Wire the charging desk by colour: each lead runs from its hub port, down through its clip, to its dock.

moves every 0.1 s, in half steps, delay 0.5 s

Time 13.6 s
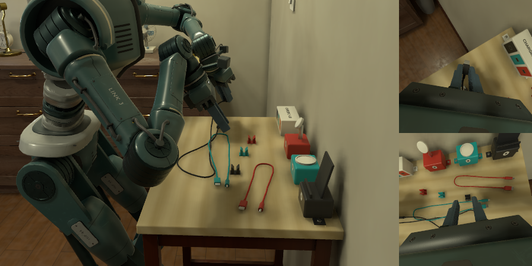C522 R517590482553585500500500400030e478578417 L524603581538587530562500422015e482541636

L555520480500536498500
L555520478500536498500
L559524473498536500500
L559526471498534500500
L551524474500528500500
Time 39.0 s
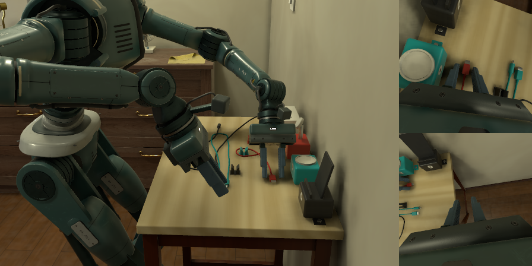C522 R511590409553585499499500400027e413530383 L545621474499585447400500503024e512556567

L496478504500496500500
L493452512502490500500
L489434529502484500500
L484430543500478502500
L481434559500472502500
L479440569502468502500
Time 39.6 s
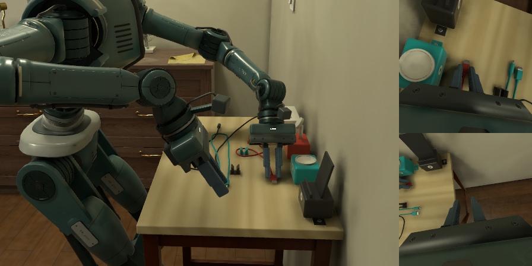C522 R511590409553585499499500400027e413530383 L545621474499585447400500503015e512556567

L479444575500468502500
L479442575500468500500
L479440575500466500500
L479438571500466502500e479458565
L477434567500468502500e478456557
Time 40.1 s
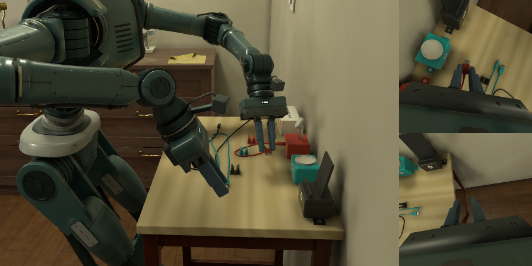C522 R511590409553585500499500400027e413530383 L541603485510585449402500482015e514541586

L475432563502468502500e476456549
L475428563502468502500
L475428559502470502500
L473428557500470502500
L472428555500470500500
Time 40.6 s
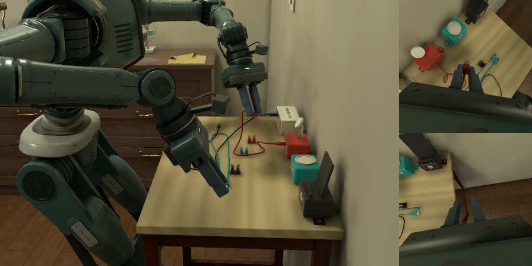C522 R511590409553585500499500400027e413529383 L535586505525585454412500452015e509530606

L474432551502472500500
L480444543502476502500
L487462529500484502500
L493480514500492502500
Le496488502
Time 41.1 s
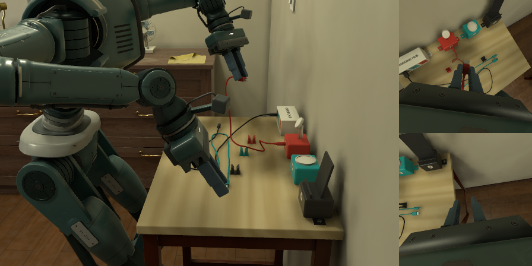C522 R511590409553585500499500400027e413530383 L528568520536585462428500430015e503521616

hold
hold
hold
R500500506 L500504504
R505500532 L499524520500492500500
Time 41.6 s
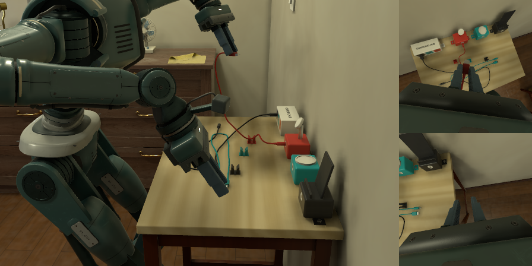C522 R511590409553585499499500400027e413530383 L523554531543585470443500418015e497514622

R511500562 L500548538500484500500
R516500581 L502568554500480500500
R522500591 L505578562500476500500
R528498597 L509584562500474500500
R532498599 L513586558502474500500e473538529
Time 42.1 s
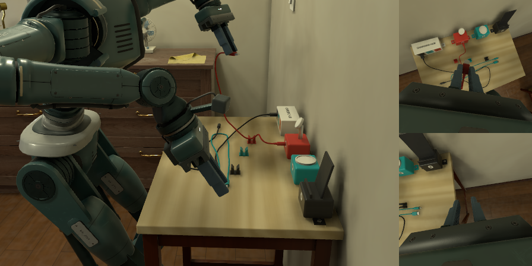C522 R511590412553585500499500400027e415530383 L523557532543585471445500417015e496515623

R531500603 L516588547502476500500
R525500609500500498500e642506532 L522592535500476500500
R515500607e636500546 L533592521500478500500
R506500598 L542586504500482500500
R501500570 L552580496500484500500
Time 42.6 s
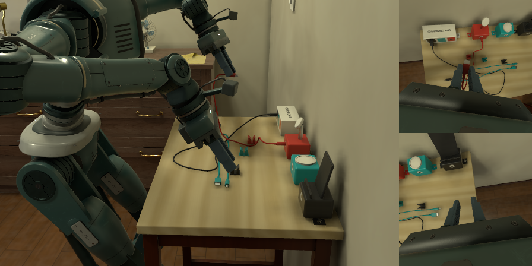C522 R517590434553585499499500400027e434531380 L525576547548585480463500407015e490524631

R498500542 L560572491500486500500
R497500522 L563556487500488498500e532526463
R497500514 L561540487500490498500e530516463
R498500508 L554528490500492500500e525510469
L542518490
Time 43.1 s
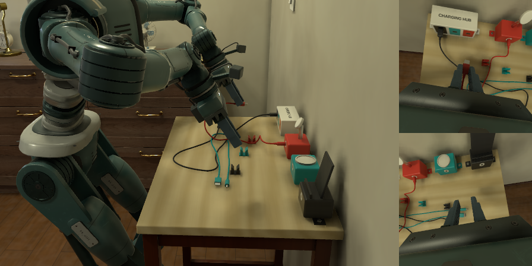C522 R522590463553585499499500400027e474533392 L535603553551586492484500401015e492538629

L522508495498498500500
hold
L500500500
hold
hold
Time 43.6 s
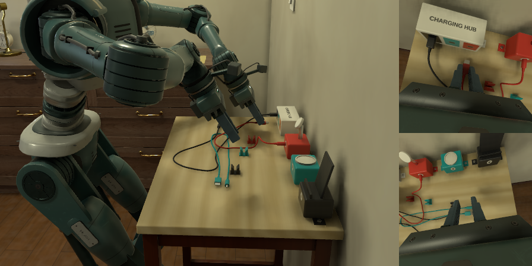C522 R522590467553585500499500400027e478534395 L550614550552586496492501400015e499543620

hold
L516498499
L530498497500498502500
L530500497
L522500499
L520498499500500498500
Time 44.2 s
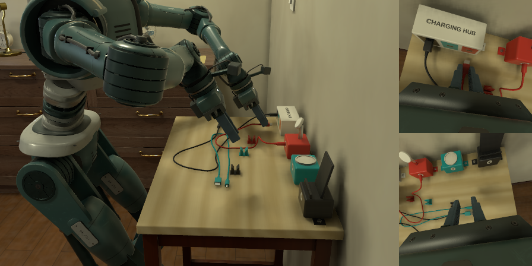C522 R522590467553585500499500400027e478534395 L551614550552586496493500400015e499543619

L520498499
L524500499500500496500
L528498499
L522498499
hold
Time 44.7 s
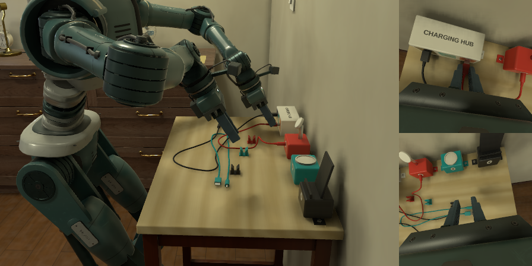C522 R521590467553585500499500400027e478534395 L558614549551586496493500400015e501543617

hold
L510500500
L498500500500500498500
L496500500
hold
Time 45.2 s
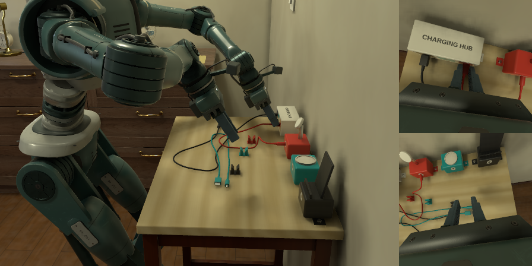C522 R521590467553585500499500400027e478534395 L559614549550586496493500400015e502543616

hold
R500506500500514500500 L498500500500500500515
R500514498502530502500
R500516498502536502500
R498516498502536502500 L498496500
R498516498502534502500 L494484500e500486504
